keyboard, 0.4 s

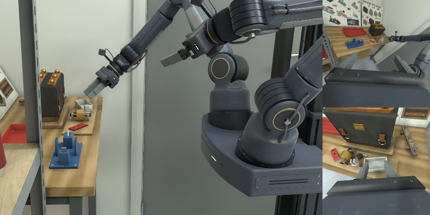R -262 482 1656, -69 64 -32, -42 0 91, 46. L 51 197 1099, -60 45 66, 53 -40 75, 110. Base. Camera 551, 1 30 95, 100 -3 0

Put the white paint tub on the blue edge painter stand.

R> a10 f14 s8 q1
